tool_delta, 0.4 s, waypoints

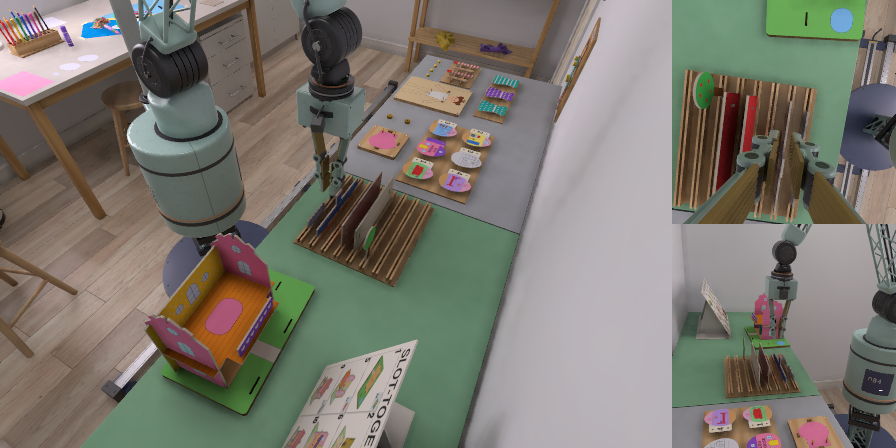R -6 622 711, -1 100 -3, -88 0 47, 15. Base. Camera 790, 1 73 68, 100 -2 0

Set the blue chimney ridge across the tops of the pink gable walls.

R441506520500497500500 B500500500
